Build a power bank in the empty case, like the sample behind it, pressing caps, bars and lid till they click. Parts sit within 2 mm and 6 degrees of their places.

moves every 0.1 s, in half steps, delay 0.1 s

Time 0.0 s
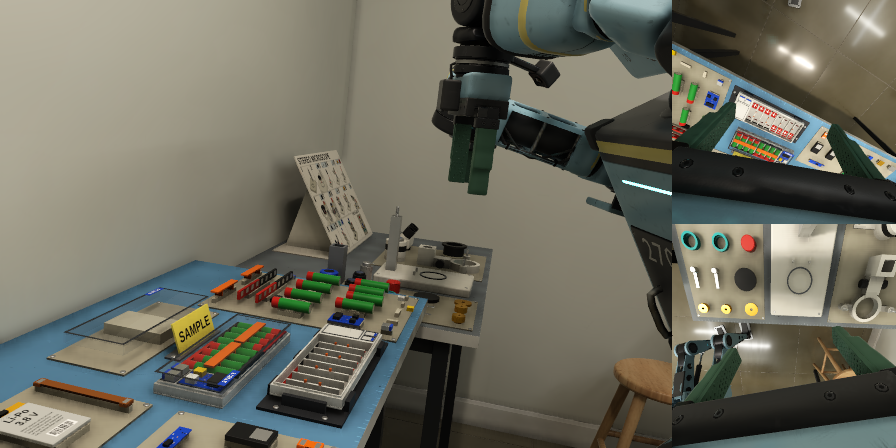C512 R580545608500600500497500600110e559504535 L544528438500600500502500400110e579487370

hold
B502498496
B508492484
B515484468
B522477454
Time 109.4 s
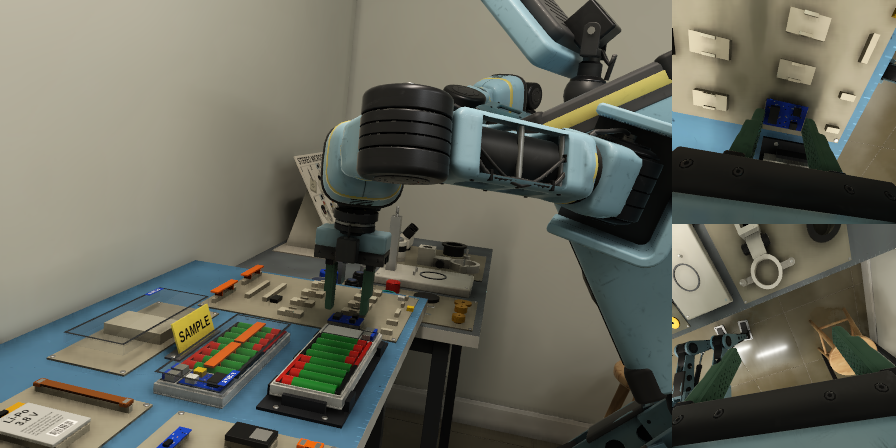C512 R618545662500600501538500593110e569504604 L513588489499600500597501475046e522515415

L500510500
hold
L500502500
L500502500500500500482
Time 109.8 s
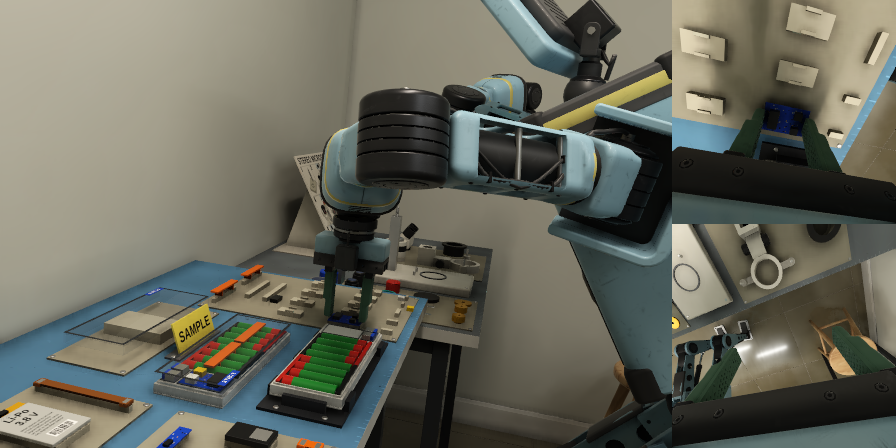C512 R618545662500600500538500593110e569504604 L513591489499600500597501475046e522516415

hold
hold
hold
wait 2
L499482498
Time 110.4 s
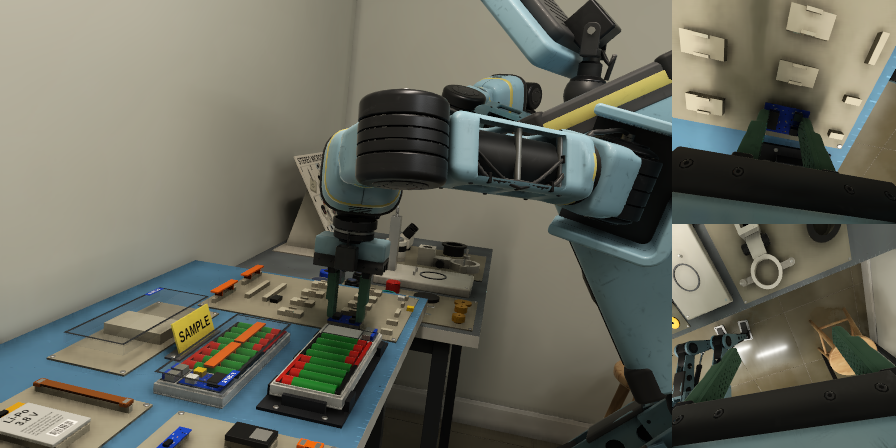C512 R618545662500600500538500593110e569504604 L513591489499600500597501475036e522516415

L499462494
L499448470
L498446442e541482440
L496464423
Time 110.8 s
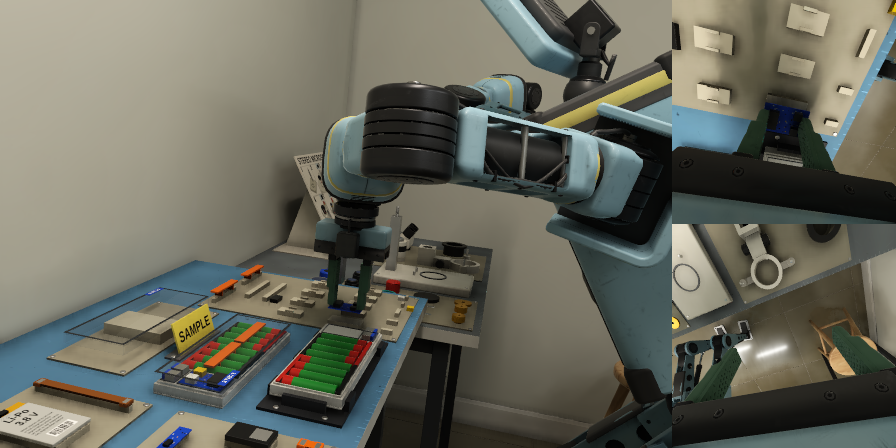C512 R618545662500600500538500593110e569504604 L513584486499600500597501475036e524514411

L497488420
L497508431
L496518447
L498522468
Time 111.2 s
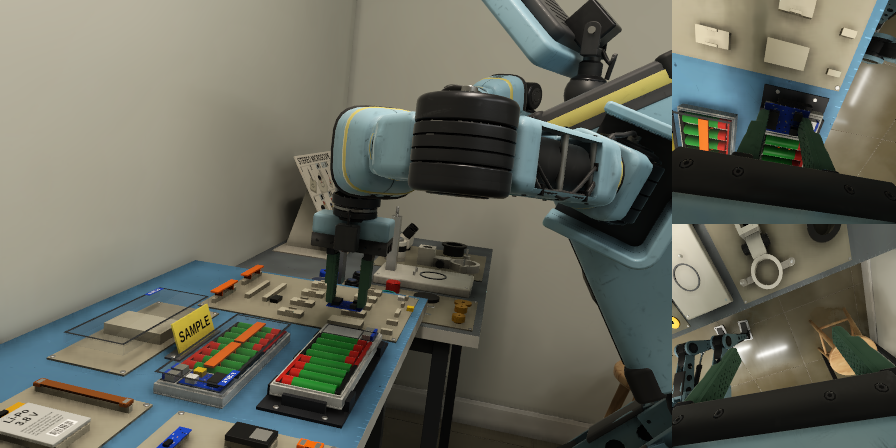C512 R618545662500600500538500593110e569504604 L512580469499600500597501475036e536516397

L499522487
L499516498
L500510500
L500504500
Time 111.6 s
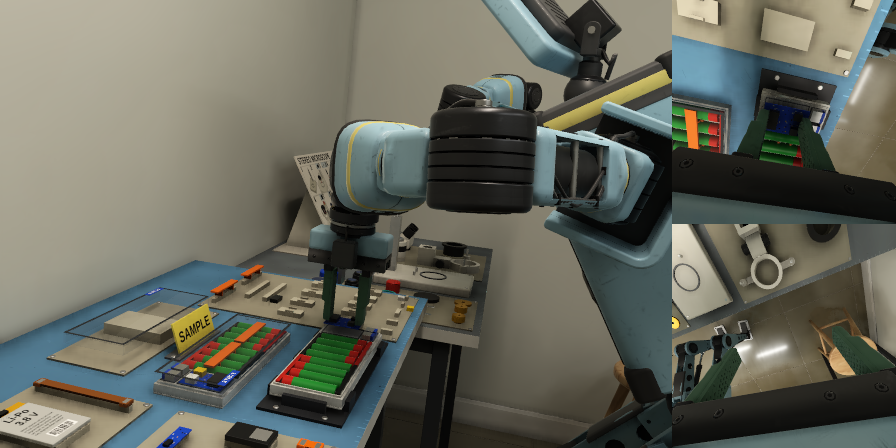C512 R618545662500600500538500593110e569504604 L512584465500600500597500475036e538518394

hold
hold
L500504500
L500510500
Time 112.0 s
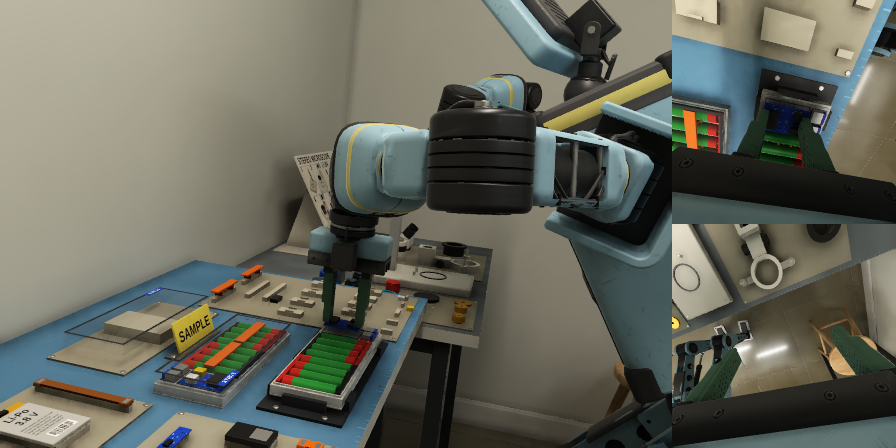C512 R618545662500600501538500593110e569504604 L512585465500600500597500475036e538518394

L500510500
L500508500
L500506500
L500504500
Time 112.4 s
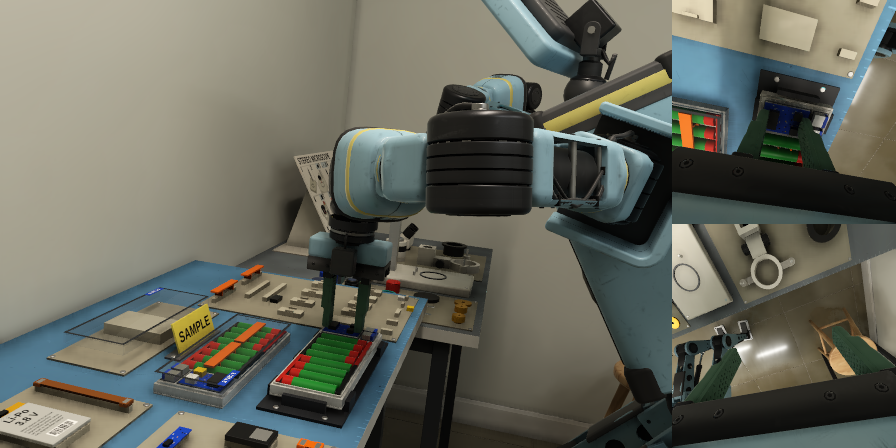C512 R618545662500600501538500593110e569504604 L512587465500600500597500475036e538519394

hold
hold
hold
L500500500500500500510
L500500500500500500506
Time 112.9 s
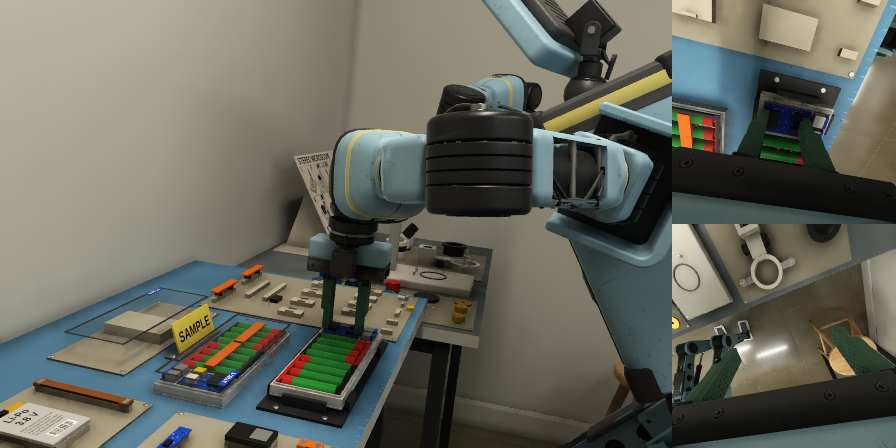C512 R618545662500600501538500593110e569504604 L512587465500600500597500475037e538519394

hold
hold
L498490501500502500500
L499472503500508500500
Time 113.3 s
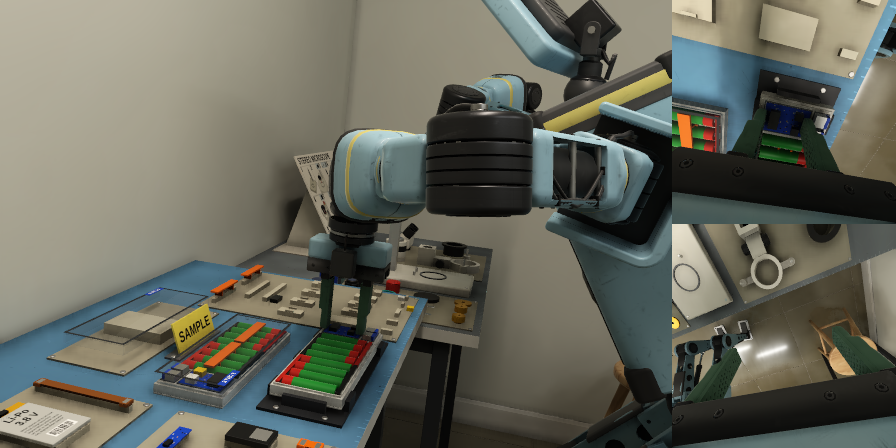C512 R618545662500600501538500593110e569504604 L512587465500600500597500475042e538519394

L486464522500528500493
L464468556500558500500e452470555
L446480584500580500500e433466584
L438492599500588500500e430476598
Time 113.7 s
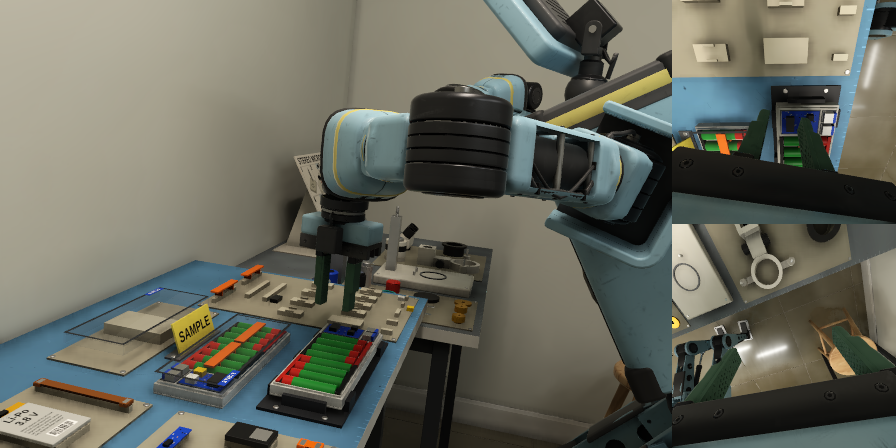C512 R618545662500600501538499593110e569504604 L506580473499600500584500446035e533515399

L437500602500592500500e436484606
L437500602500592500500
L442500595501586502500
L448506583501576502500
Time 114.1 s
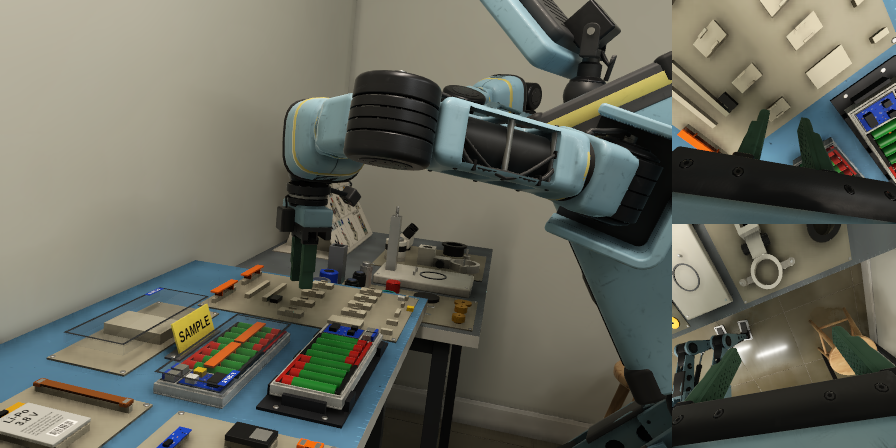C512 R618545662500600501538499593110e569505604 L492580495500600499531499405035e519511422

L456516568500564500500
L467526553500554500500
L477532532501542502500e491516537
L489530514501528502500e497508517
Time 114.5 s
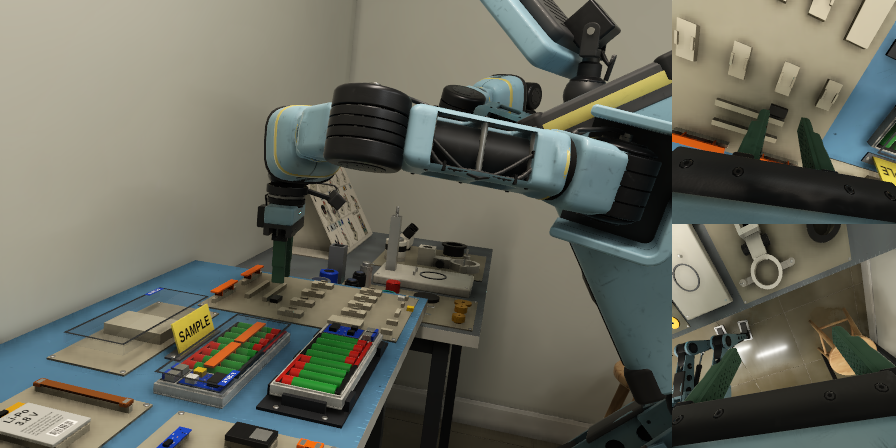C512 R618545662500600501538499593110e569505604 L484584509500600499485499401035e513515439

L497522503501514502500
L498514501
L500510500500502500500
L500502500
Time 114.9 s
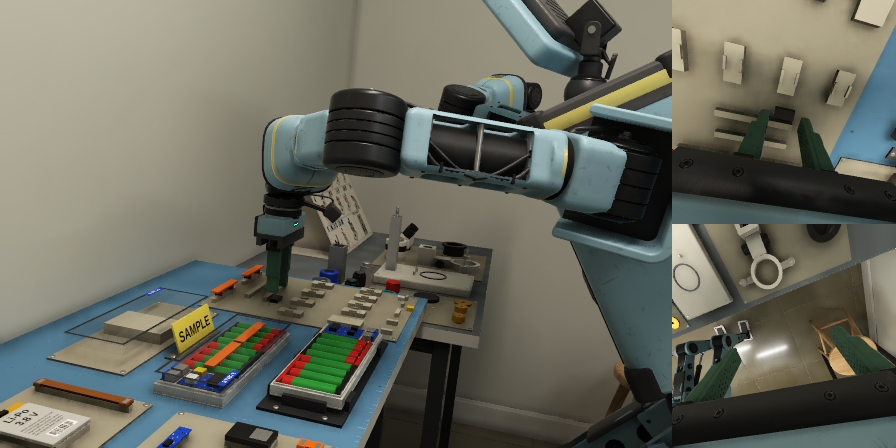C512 R618545662500600501538499593110e569504604 L483588510499600499475499403035e513516442

hold
hold
L500510500
L500518500
L502520499
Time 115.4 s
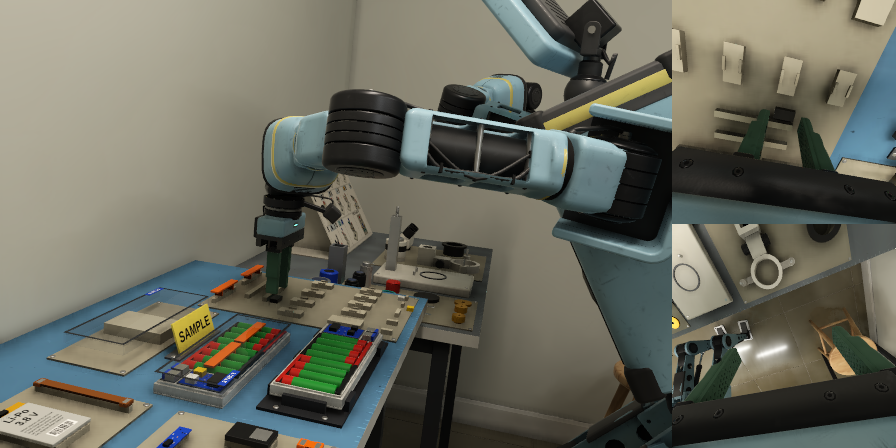C512 R618545662500600501538500593110e569504604 L483589510499600499475499403035e512517442

L500514500
L500510500
hold
L500502500
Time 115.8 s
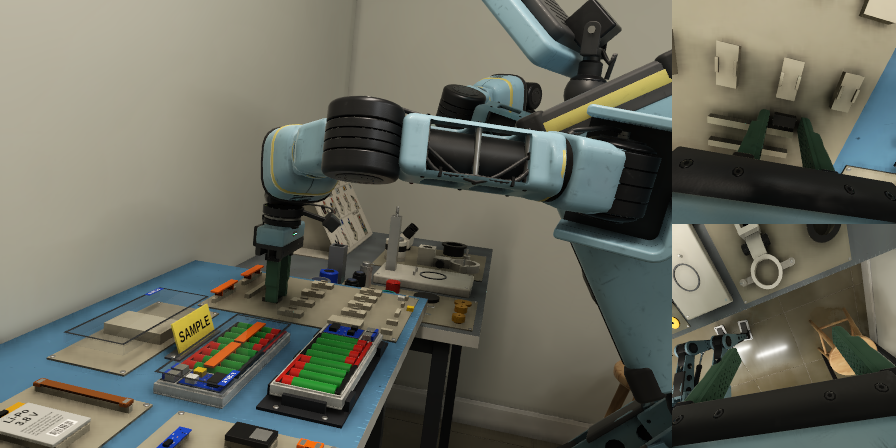C512 R618545662500600501538500593110e569504604 L483592510499600499475499403035e512519442

L500500500500498500482
hold
L500500500
hold
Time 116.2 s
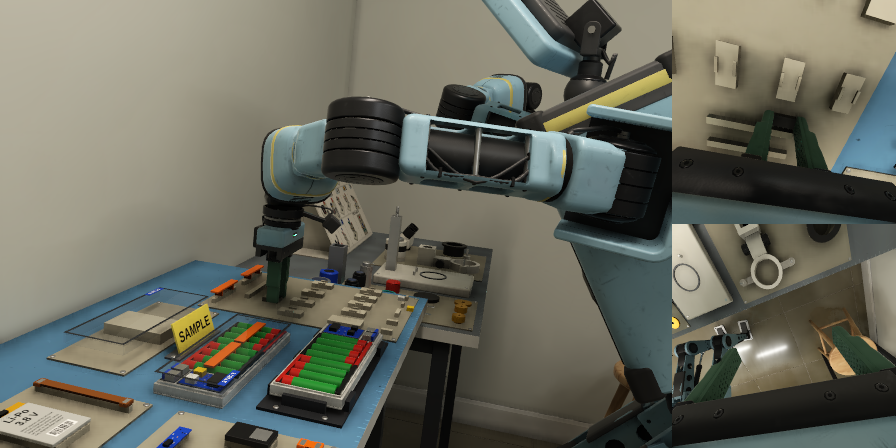C512 R618545662500600501538500593110e569504604 L483593510499600499476499403026e512519442

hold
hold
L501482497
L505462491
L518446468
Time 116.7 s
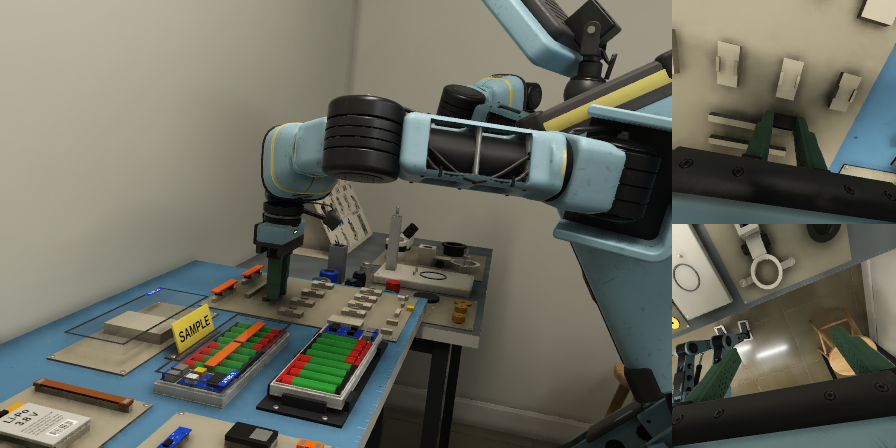C512 R618545662500600500538500593110e569504604 L483590510499600499476499403025e512518442

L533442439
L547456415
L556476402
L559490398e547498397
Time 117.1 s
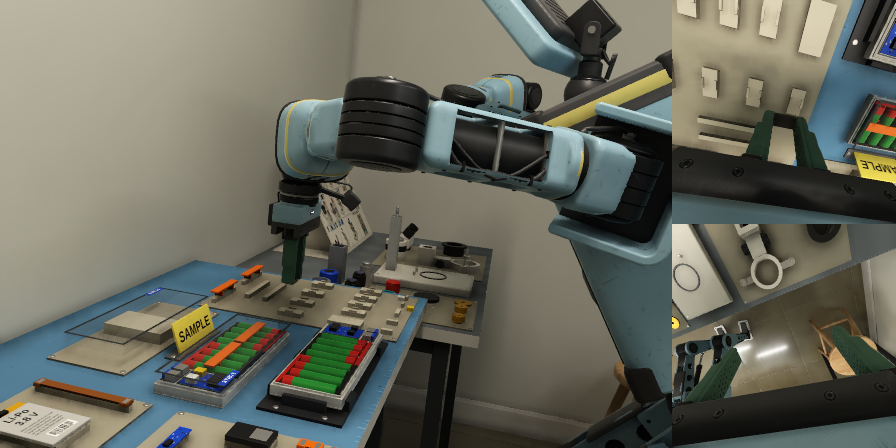C512 R618545662500600500538500593110e569504604 L491580495499600500476499403025e517513427

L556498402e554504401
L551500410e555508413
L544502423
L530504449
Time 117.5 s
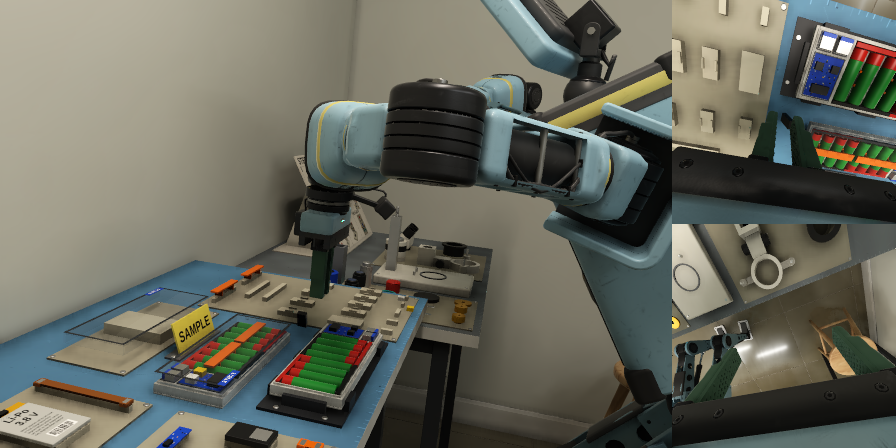C512 R618545662500600500538500593110e569504604 L503579475499600500476500403017e528514406

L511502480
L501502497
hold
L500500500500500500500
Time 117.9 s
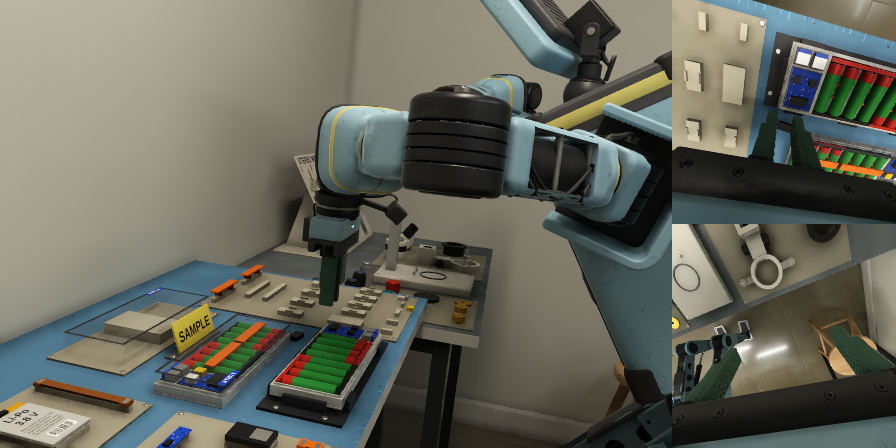C512 R618545662500600500538500593110e569505604 L506579471499600500476499403017e533515399

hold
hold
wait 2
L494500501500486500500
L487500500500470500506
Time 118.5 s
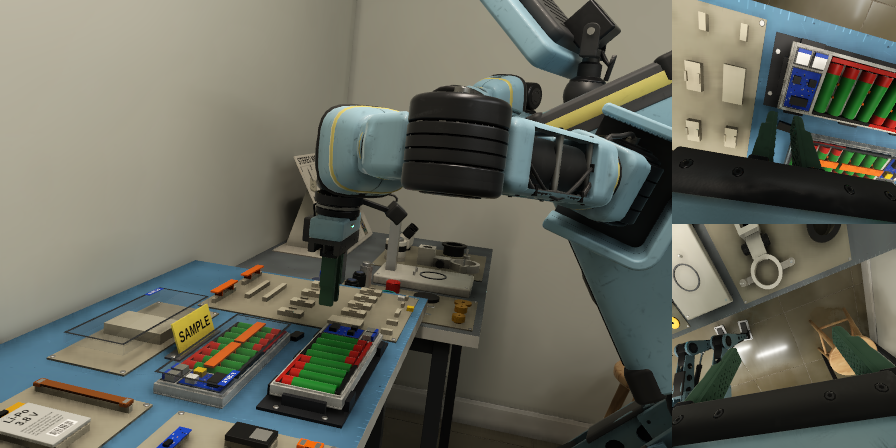C512 R618545662500600500538500593110e569505604 L506579471499600500476499403017e533515399

L478500499500448500500
L471500500500430500500
L470504501500422500500e492496510
L469510499500418500500e492496510
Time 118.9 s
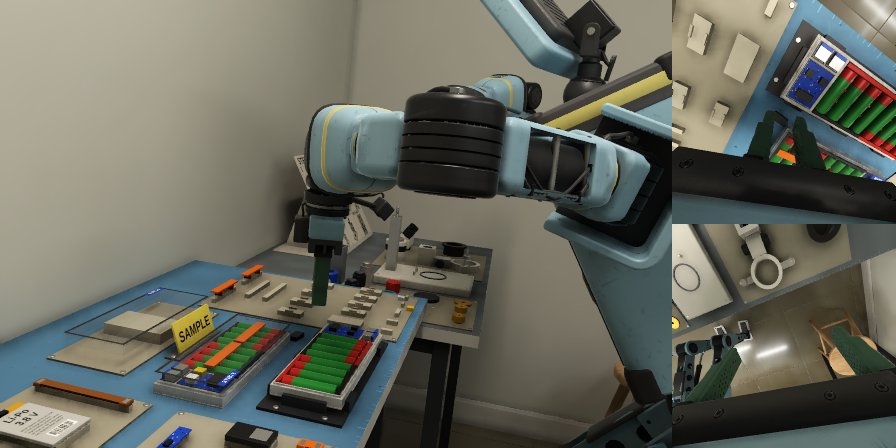C512 R618545662500600501538499593110e569505604 L501579470499600499513500401023e532516401

L475516498500420500500e492500510
L482522499500426500500e492504510
L489524501500434500500e495504504
L496522500500444500500
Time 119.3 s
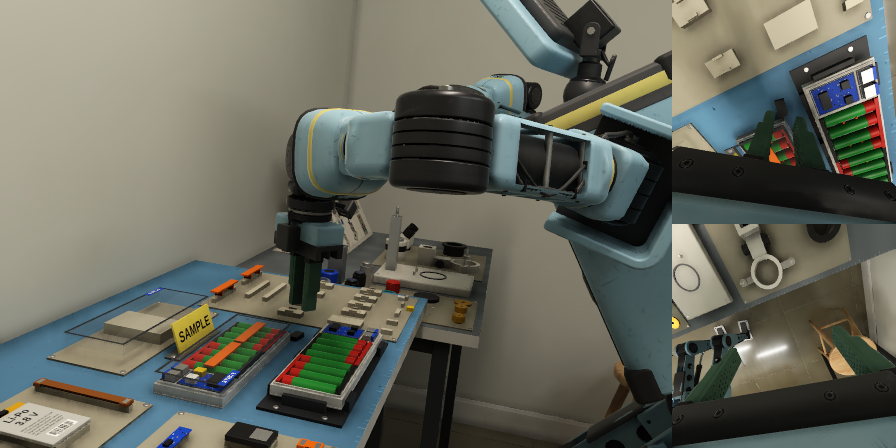C512 R618545662500600501538499593110e569504604 L496583470500600499567499425023e530515403

L497518499501454502500
L497516499501462502500
L500514500500474500500
L500510500500486500500
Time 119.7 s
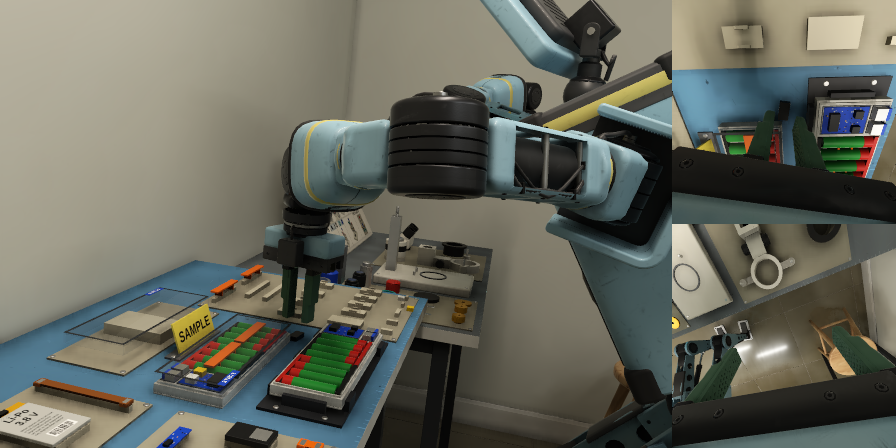C512 R618545662500600500538500593110e569505604 L495587470500600499589500455023e529517403

L500508500
L500506500
L500504500
hold
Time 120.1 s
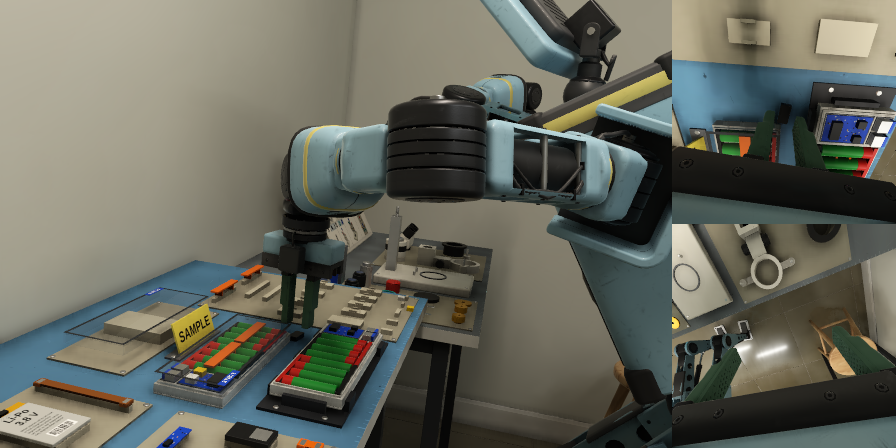C512 R618545662500600501538500593110e569505604 L495589470500600499592500460023e529518404

hold
hold
L500510500
L501518502
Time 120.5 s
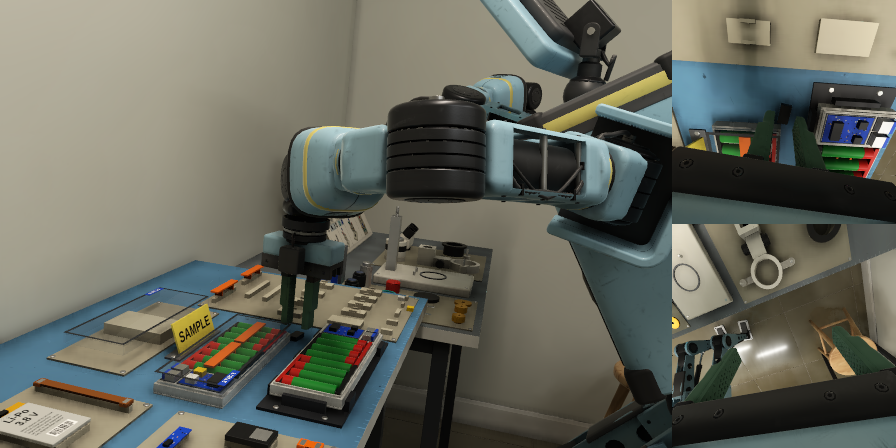C512 R618545662500600501538500593110e569505604 L495589470500600500592500460023e529518404

L501518502
L500514500500498500500
L500510500
L500506500
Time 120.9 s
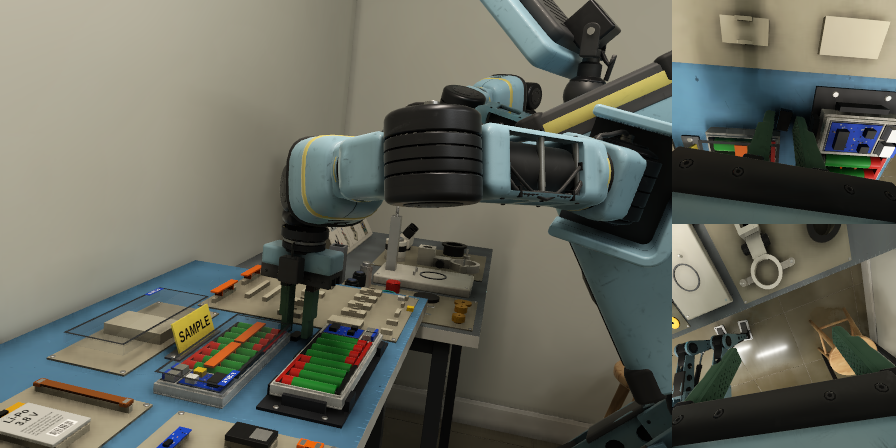C512 R618545662500600500538500593110e569505604 L495593470500600499592500461023e529519404

hold
hold
L500500500500500500484
hold
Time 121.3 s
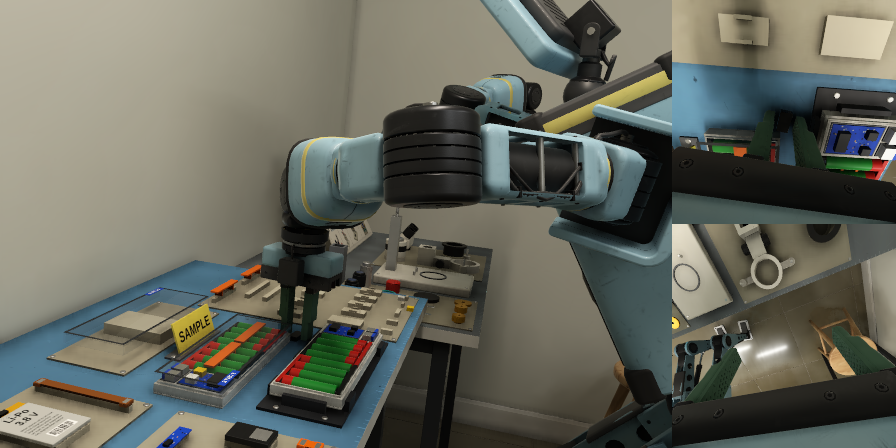C512 R618545662500600501538500593110e569505604 L495593470500600499592500461023e528519404

hold
hold
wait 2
L500484500
L502466499500496500500
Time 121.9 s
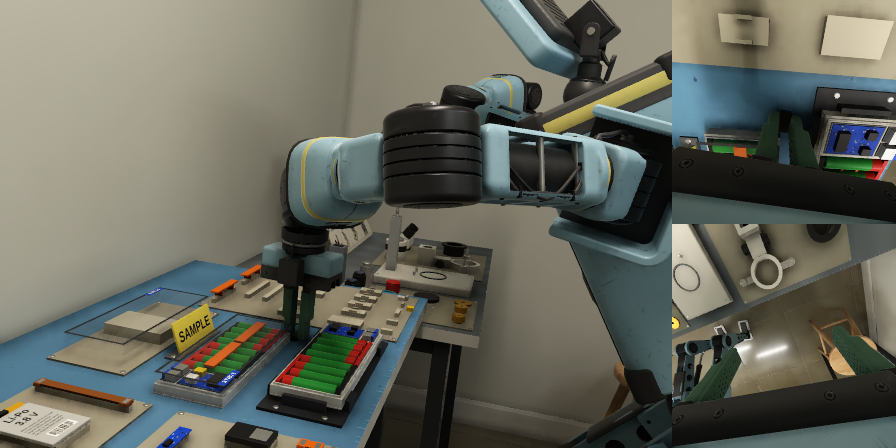C512 R618545662500600500538500593110e569505604 L495593470500600499592500461013e528519404

L510446498500490500500
L521434493500488500500e517478484
L540448486500488500500e525484473
L552474483500488500500e528496470
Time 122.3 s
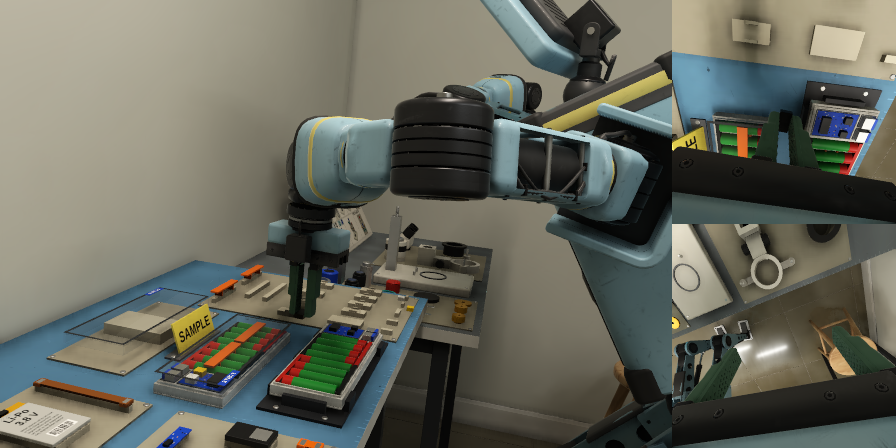C512 R618545662500600500538500593110e569504604 L497583470500600500594500466013e531516402

L549500482499490498500
L540510486499492498500
L523518492500494500500
L509518496500496500500
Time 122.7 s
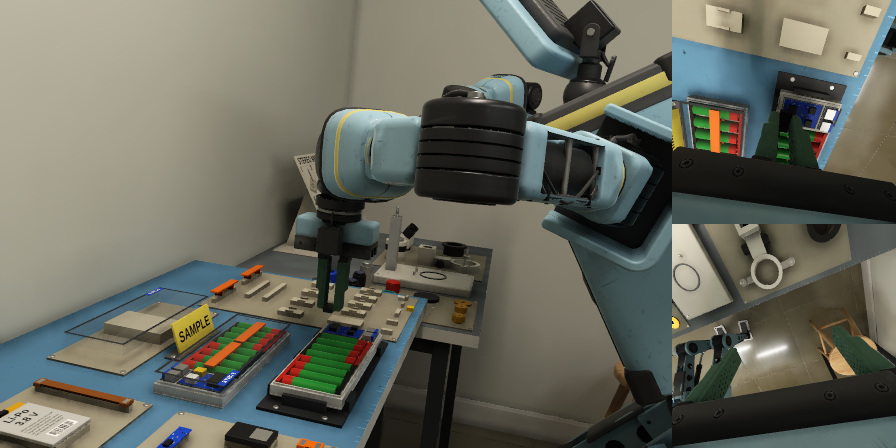C512 R618545662500600501538500593110e569505604 L508581466500600499597500474013e536517396

L502514499
L500508500
hold
L500502500
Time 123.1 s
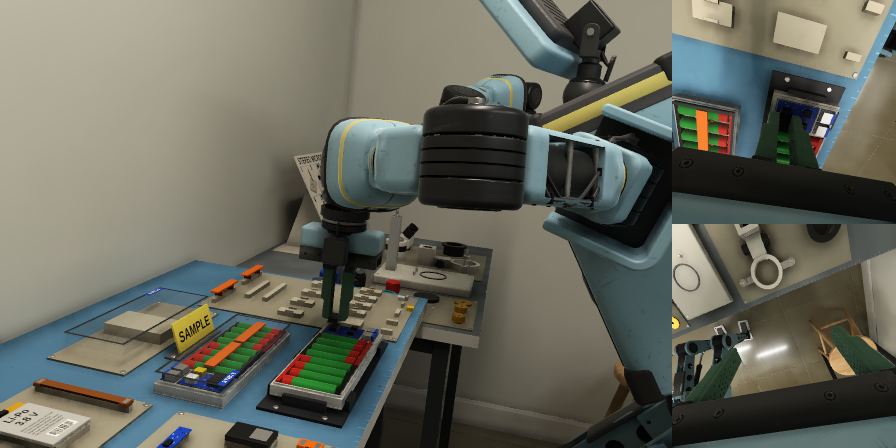C512 R618545662500600501538500593110e569505604 L509584466500600499597500476013e537518395

hold
hold
L500506500
L500512500
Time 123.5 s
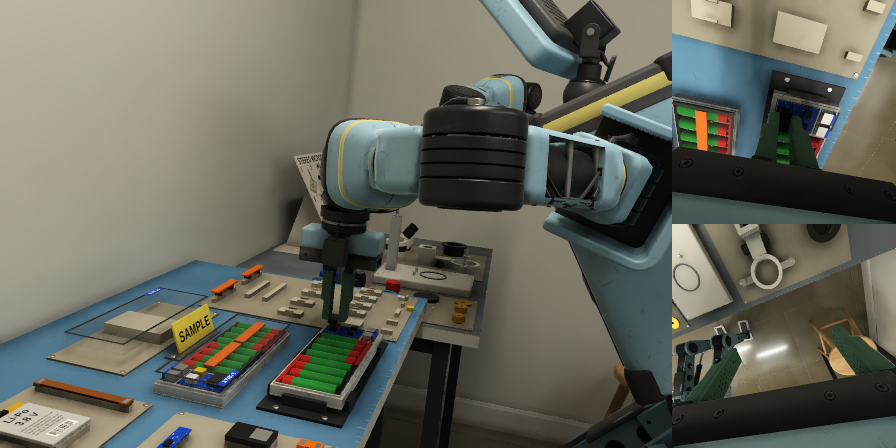C512 R618545662500600500538500593110e569505604 L509584466500600499597500476013e537518395

L500514500
L500510500
L500510500
L500512500
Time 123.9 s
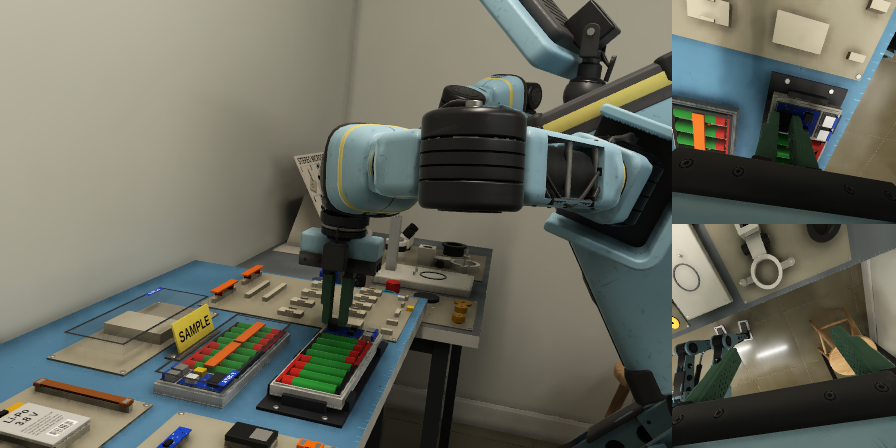C512 R618545662500600500538500593110e569505604 L509586466500600499597500476013e536518396

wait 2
L500504500
L500500500500500500510
L500500500500500500505
hold
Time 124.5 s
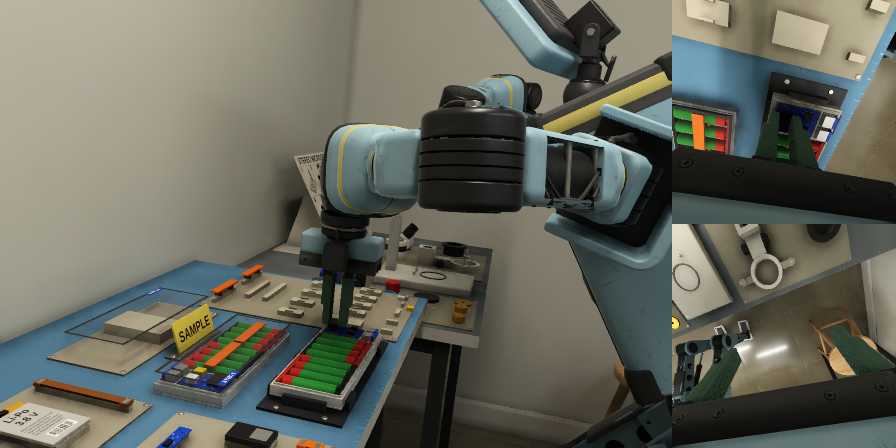C512 R618545662500600500538500593110e569505604 L509586466500600499597500475017e536519396

hold
L500498500
L500492500
L500488500
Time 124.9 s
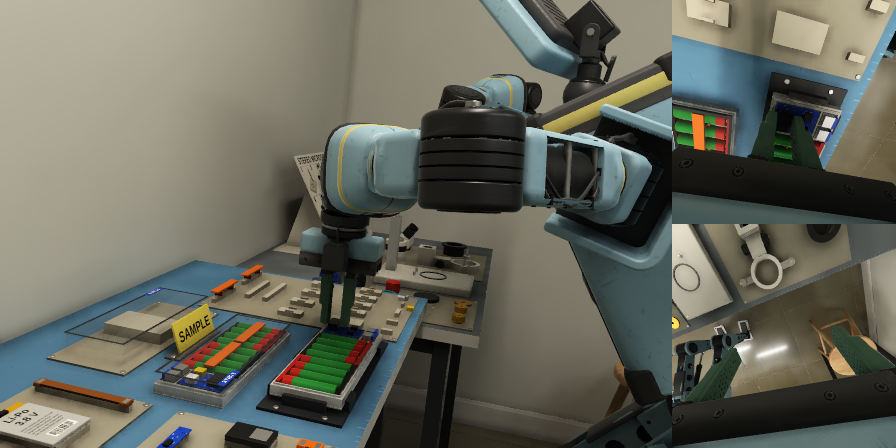C512 R618545662500600501538499593110e569505604 L509585466500600499597500476018e536518396

L500492500
hold
hold
L500500500500500500482
hold
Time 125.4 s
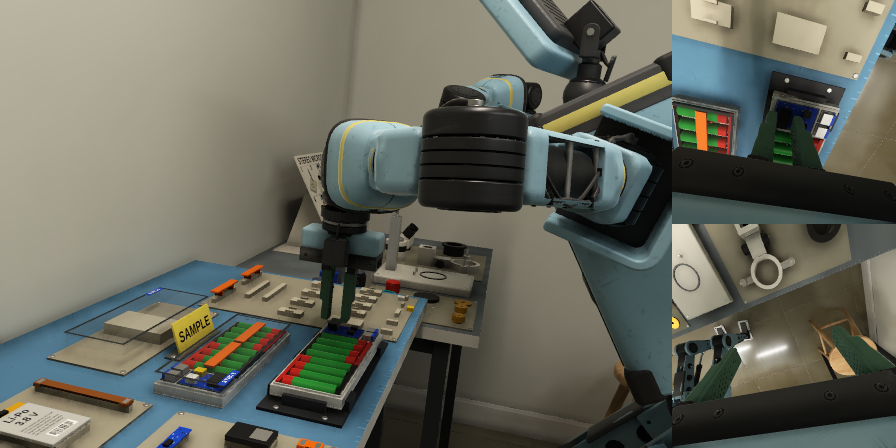C512 R618545662500600501538500593110e569505604 L509584466500600499597500476018e537518395

hold
hold
L500506500
L500516500
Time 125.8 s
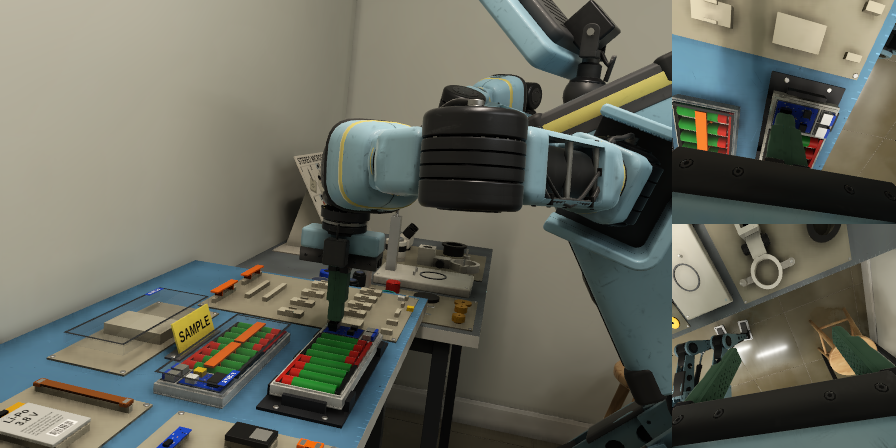C512 R618545662500600500538500593110e569505604 L509584466500600499597500476000e537518395

L499526498
L499534498
L499532498
hold
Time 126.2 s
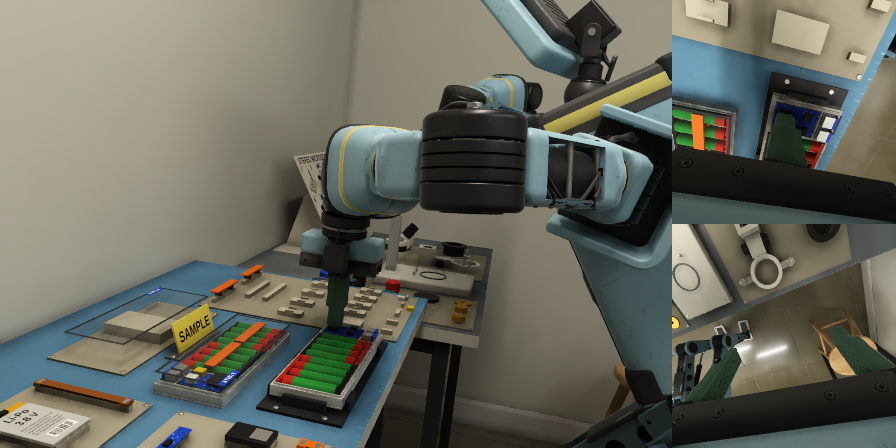C512 R618545662500600500538500593110e569505604 L509586466499600500597501475000e536519396

hold
L500500500
L505472506500500500521e501488502
L522462534e486478517
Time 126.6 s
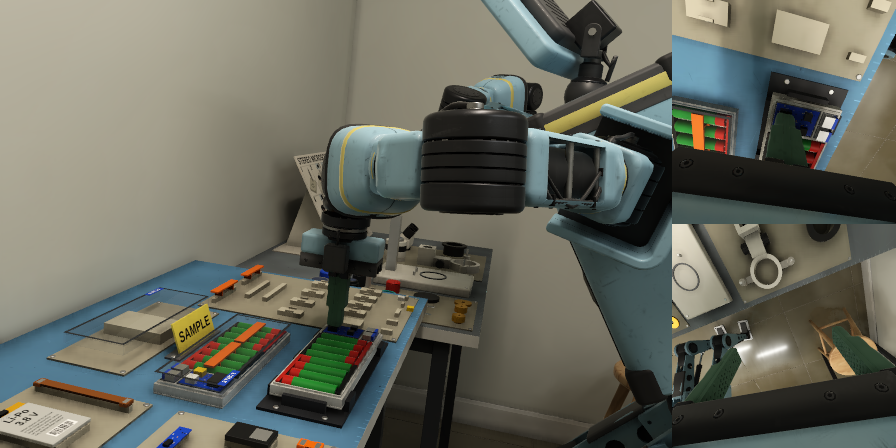C512 R618545662500600500538500593110e569505604 L509586466500600499597500476000e536519396

L544470561e467474539
L556486580e453476557
L560496589e446474575
L565500594
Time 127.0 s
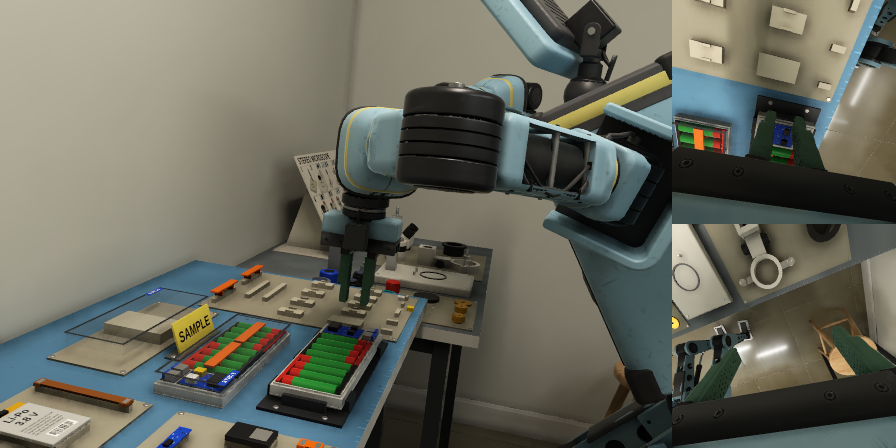C512 R618545662500600501538500593110e569505604 L517580478498600499597501475021e530514403

L567500593
L562500588501500497500
L557502582e463486598
L549508572e473490594
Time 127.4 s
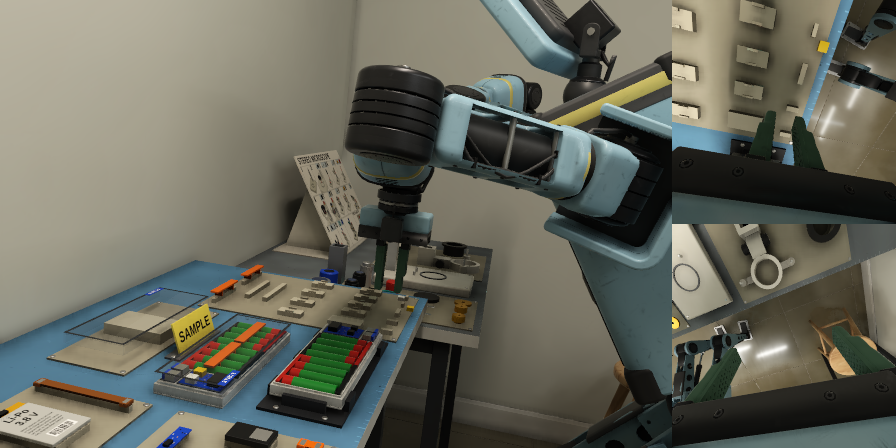C512 R618545662500600501538499593110e569505604 L531580498499600499597501475021e518510425

L541514560e480498582
L532524545
L520532530
L511528515
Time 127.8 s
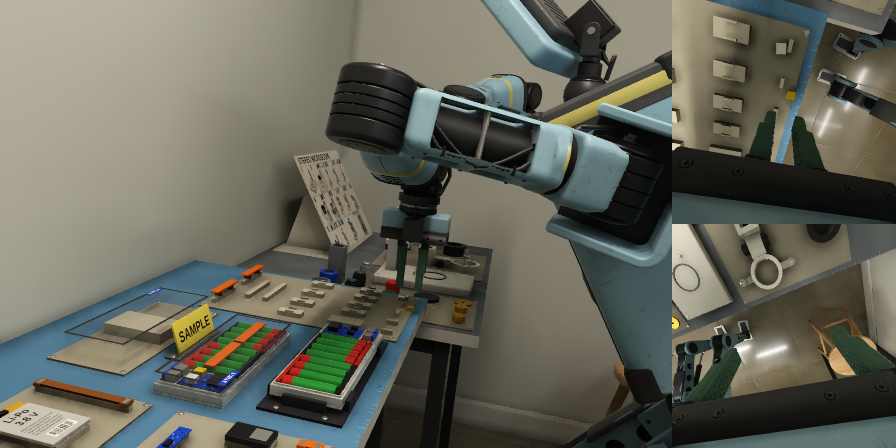C512 R618545662500600501538499593110e569504604 L540583512499600499597501475021e513509443

L504522505
L500514500
L499508498
L500504500
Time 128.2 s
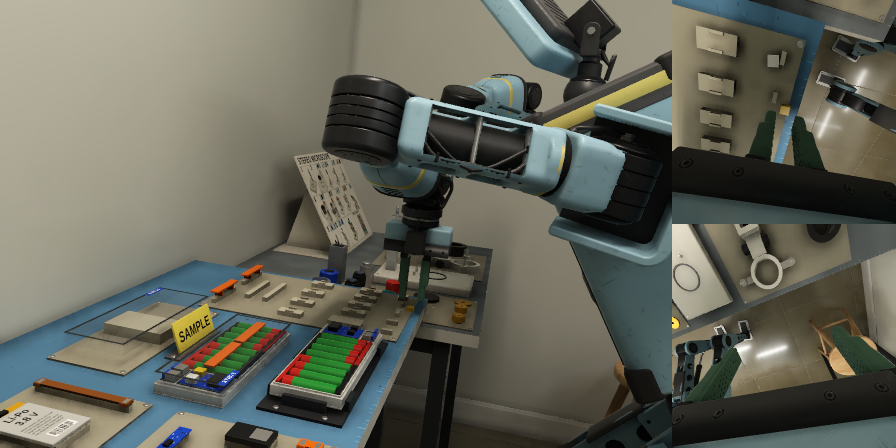C512 R618545662500600501538499593110e569504604 L541588514499600500597501475021e512512447

hold
hold
hold
L497508499
L497518499500502500500
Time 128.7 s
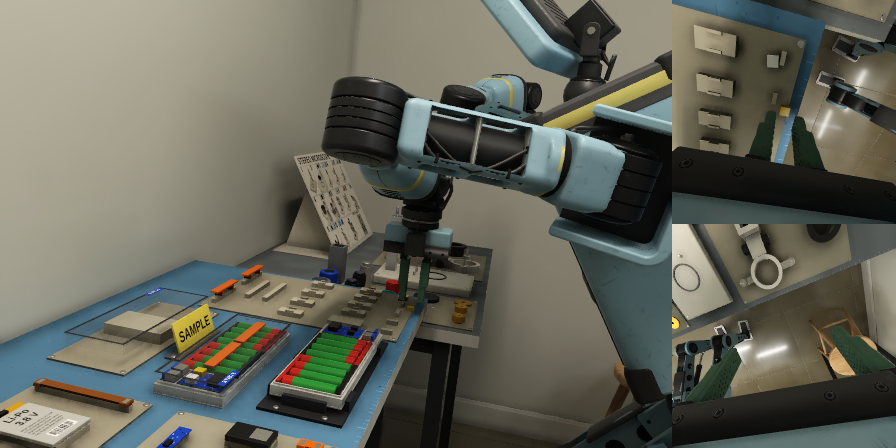C512 R618545662500600501538500593110e569504604 L541588514499600500597501475021e512513446

L500518500
L500514500
L500510500
L500506500
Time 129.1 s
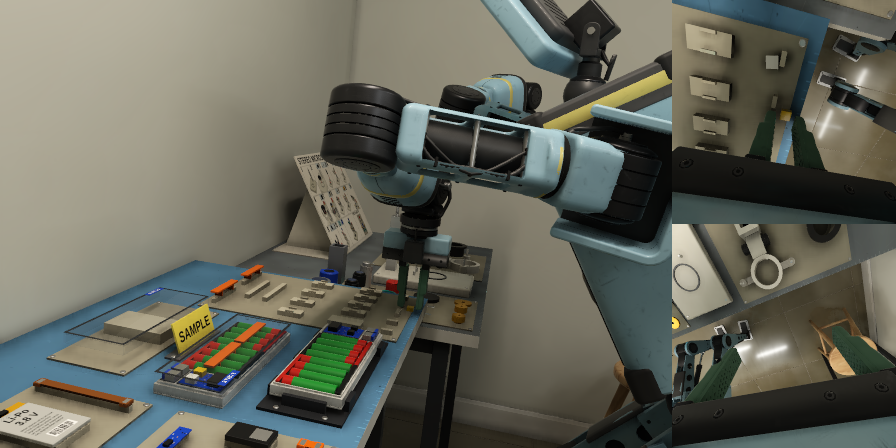C512 R618545662500600500538500593110e569504604 L541592514499600500597501475021e512515447

hold
hold
L500500500500500500485
hold
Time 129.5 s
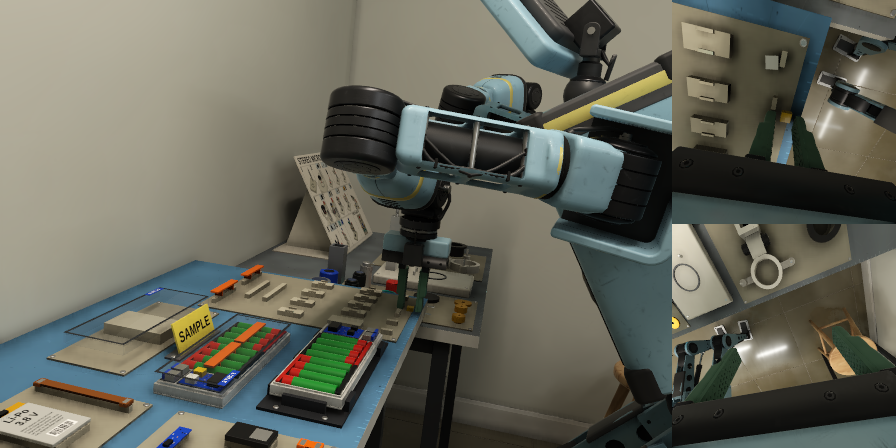C512 R618545662500600501538500593110e569504604 L541593514499600500597501475021e512516447

hold
hold
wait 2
L499484498
Re500500500 L497464493e505474487
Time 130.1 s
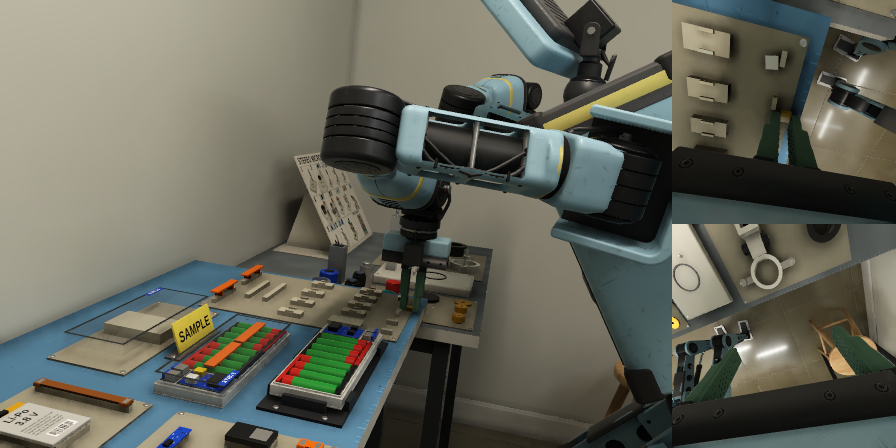C512 R618545662500600500538500593110e569504604 L541593514499600500597501475011e512516447

L484448470e511464453
L470444443e520468418
L459456420e530486392
L451474403e542498380
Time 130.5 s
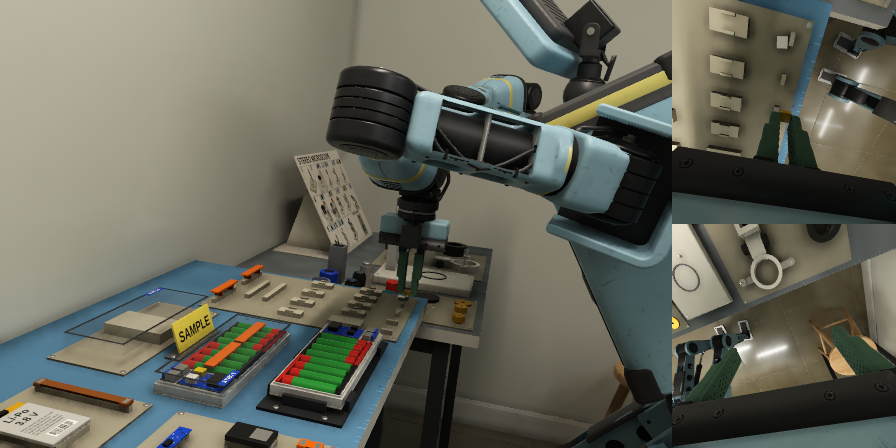C512 R618545662500600500538500593110e569505604 L538583507499600500597501475011e515509437

L447490399
L447496399
L449500402
L453500407
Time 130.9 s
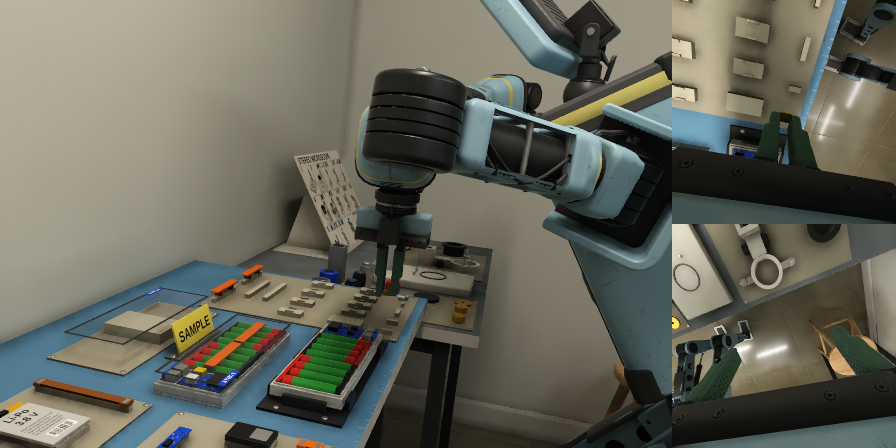C512 R618545662500600500538500593110e569505604 L527579485500600500597500475011e526512410

L458500418
L463502429498498501500
L470506443
L477512455
